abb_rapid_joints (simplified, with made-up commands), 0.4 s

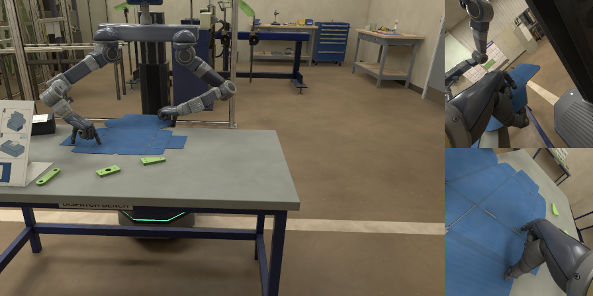R joints 40 64 -72 60 95 -81 -76, 545 -184 12, 1 0 -100, 2 100 0, 73, tips 14 -14 122, 15 105 124, 6 44 75, -9 41 66, -21 39 59. L joints 93 46 -115 108 106 -84 -92, 224 108 -3, -17 -44 -88, 33 82 -47, 29, tips 17 -16 107, 16 -77 107, 6 -44 74, -10 -40 66, -22 -39 60. Torso joints 497. Base. Camera 1939 433 601, -92 -1 -40, -2 100 2
T_ROB_R: MoveAbsJ [40.0,64.4,-72.4,60.0,95.2,-80.6,-76.3], v10, fine, tool0;
T_ROB_R: g_MoveTo 73.1;
T_ROB_R: Set_thumb [14.1,-13.5,122.3];
T_ROB_R: Set_index [15.5,105.5,123.8];
T_ROB_R: Set_middle [6.2,43.7,74.6];
T_ROB_R: Set_ring [-9.5,40.6,66.5];
T_ROB_R: Set_little [-21.1,39.2,59.4];
T_ROB_L: MoveAbsJ [93.3,46.4,-115.0,107.8,106.4,-83.6,-92.2], v10, fine, tool0;
T_ROB_L: g_MoveTo 29.1;
T_ROB_L: Set_thumb [17.0,-16.2,106.8];
T_ROB_L: Set_index [16.1,-77.0,107.4];
T_ROB_L: Set_middle [6.0,-43.7,74.3];
T_ROB_L: Set_ring [-9.9,-40.1,66.0];
T_ROB_L: Set_little [-21.6,-39.3,59.6];
Set_torso [496.6];
Set_base [0.0,0.0,0.0];

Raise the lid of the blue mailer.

T_ROB_R: MoveAbsJ [39.7,63.4,-72.9,58.9,94.8,-79.8,-77.1], v20, fine, tool0;
T_ROB_R: g_MoveTo 69.0;
T_ROB_R: Set_thumb [17.1,-8.5,124.3];
T_ROB_R: Set_index [14.4,108.8,122.7];
T_ROB_R: Set_middle [6.3,43.6,75.1];
T_ROB_R: Set_little [-20.7,38.5,59.7];
T_ROB_L: MoveAbsJ [99.5,58.1,-111.0,125.2,110.1,-66.0,-71.8], v200, fine, tool0;
T_ROB_L: g_MoveTo 27.3;
T_ROB_L: Set_thumb [14.6,-17.8,105.9];
T_ROB_L: Set_index [15.7,-76.8,107.4];
T_ROB_L: Set_middle [6.0,-43.7,73.6];
T_ROB_L: Set_ring [-10.0,-41.0,65.9];
T_ROB_L: Set_little [-21.4,-39.3,59.6];
Set_base [0.0,0.1,0.0];
